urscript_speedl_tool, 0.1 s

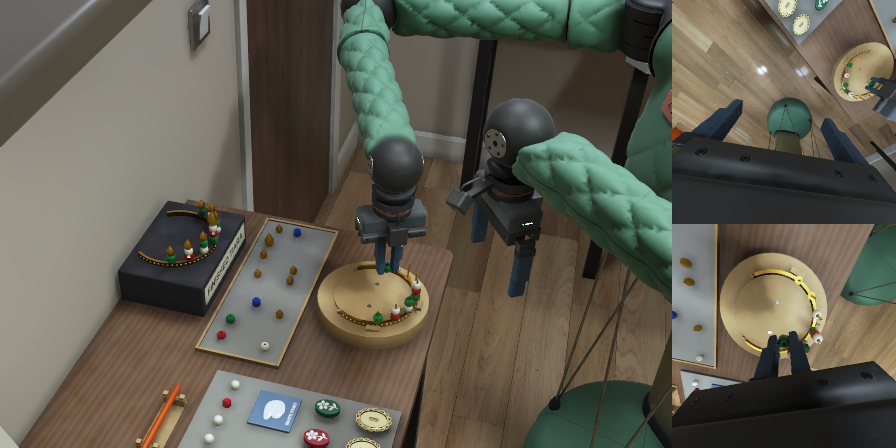R 116 1035 1212, 0 100 0, 97 0 24, 15. L 247 827 984, 0 100 0, -31 0 95, 110. Base. Camera 1948, 2 62 79, 100 -3 0

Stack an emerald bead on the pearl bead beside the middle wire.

speedl(in_tool([0.014, 0.136, 0.018, 0.07, -0.01, 0.20]), a=5) # right
rq_move(233) # right
speedl(in_tool([0.000, 0.000, 0.000, 0.00, 0.00, 0.00]), a=5) # left
rq_move(0) # left
set_base([0.000, 0.000, 0.00])
